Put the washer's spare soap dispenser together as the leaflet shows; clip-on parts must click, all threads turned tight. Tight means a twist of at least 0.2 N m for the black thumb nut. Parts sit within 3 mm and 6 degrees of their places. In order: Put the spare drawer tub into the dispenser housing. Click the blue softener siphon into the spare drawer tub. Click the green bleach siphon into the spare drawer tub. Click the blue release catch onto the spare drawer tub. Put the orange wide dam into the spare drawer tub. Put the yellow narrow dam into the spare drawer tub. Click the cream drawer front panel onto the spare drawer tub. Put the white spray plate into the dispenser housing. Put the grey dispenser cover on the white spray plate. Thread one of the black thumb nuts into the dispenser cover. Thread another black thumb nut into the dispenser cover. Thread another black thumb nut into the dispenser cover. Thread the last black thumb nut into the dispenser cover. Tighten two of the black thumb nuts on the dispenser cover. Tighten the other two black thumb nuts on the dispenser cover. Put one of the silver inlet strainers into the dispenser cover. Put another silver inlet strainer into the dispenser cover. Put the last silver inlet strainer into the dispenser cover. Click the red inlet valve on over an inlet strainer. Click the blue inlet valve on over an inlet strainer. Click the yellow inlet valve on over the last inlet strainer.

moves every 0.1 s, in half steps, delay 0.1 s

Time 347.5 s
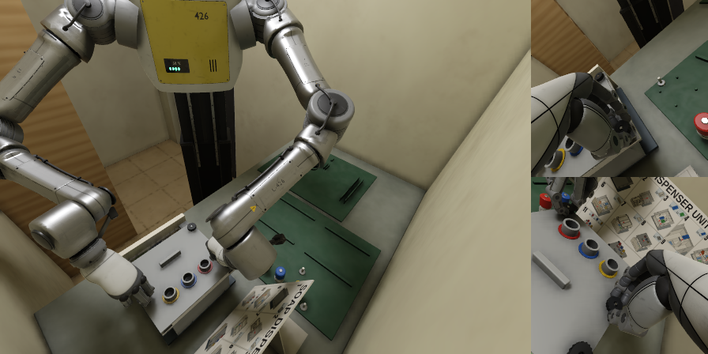C542 R435654312500600501581501441016t516535633i525569635m507565635r489547560e345591378 L487654334500600501558501419014t516465633i529436635m506433635r489453560e538567378

R504496506497560501500t504537482 L497498501499560497500t503463483
R504496506497558501500t504537482 L495498502500560500500t503463483e431490479
R504496506498558499500t504537482 L497498503500560500500t503464482
R503496503500560500500t504537482 L495498502498560499500t503463482
R505496504499558502500t504537482 L497498503499556497500t503463482
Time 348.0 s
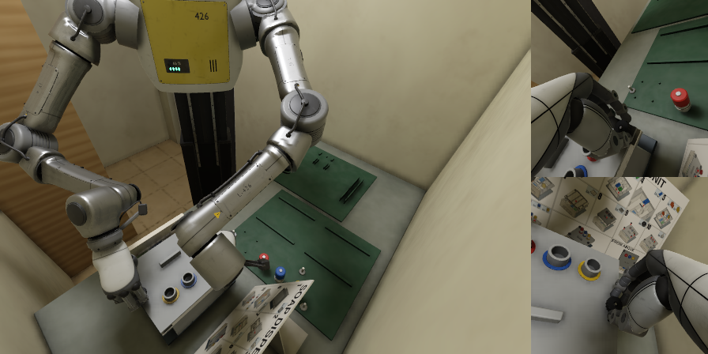C542 R435654312501600500539500408016t516535633i526568635m507565635r489547560e354606388 L487654333500600500508500400014t516465633i529436635m506433635r489453560e525566374

R505496504499548502500t504537482m499484492 L497498503501548498500t503464482e455496493
R503496503497536501500t504537482 L497498503500538500500t503464482
R503496503497520501500t504537482 L497498503498522499500t503464482
R504496501499508502500t504537482 Lt503464483m500520490
Rt504537482 Lt503464483
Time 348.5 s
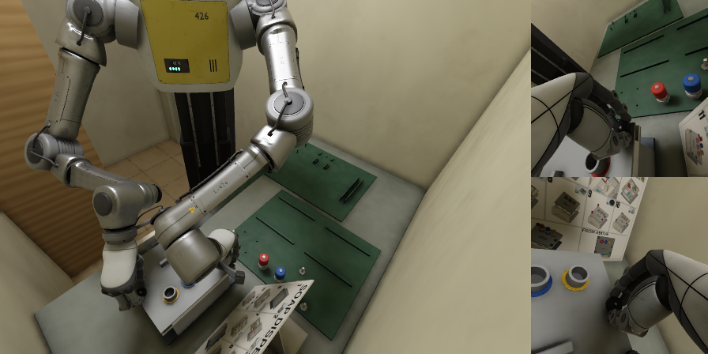C542 R435654313500600500507500400016t516535633i526568635m508565635r489547560e361612390 L487654333501600500476500403014t516464633i529436635m506433635r489453560e520565373

Rt504537482i497479492 Lt503464483
Rt503527489i498485495m498488495 Lt502474489i495515494m500514493
Rt501508498i499496499m499496499 Lt500492498i498504499m500504499
Rt500499500i499500500m501500500 Lt500501500i500499500m501500500
Ri499501500m501501500 Lm500499500
R503496503500494500500i499501500 L499498504500494500500
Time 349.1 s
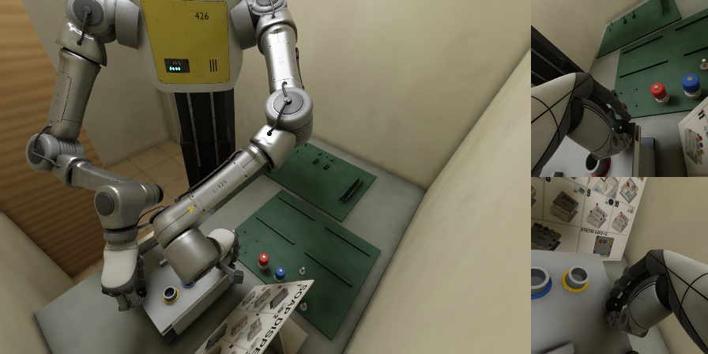C542 R436654312499600500507500400020t515532634i526569635m508567635r489547560e362612390 L487654333501600500476500403018t516467633i529434636m505431635r489453560e520565373

R503496503500468500500t500501499i500501499m500501499e469476486 L499498504500468500500t500500499i500500499m500499500
R501498503500438500500t500498499i500503499m500503499 L500498504499438502500t500503500i500498500m500497500
R501498503500410500500t499493500i500508500m500508500r500498504 L503498503499410502500t499507500i499492499m501492500r500502503e549508511
R501498503503396499500i500506501m500508500r500497507 L505498504499396502500t499507501i498491500m501491500r500501505
R499496502501404498500t499497501i500502501m499504501r500497507 L505498504499404502500t499504501i497494500r500501506
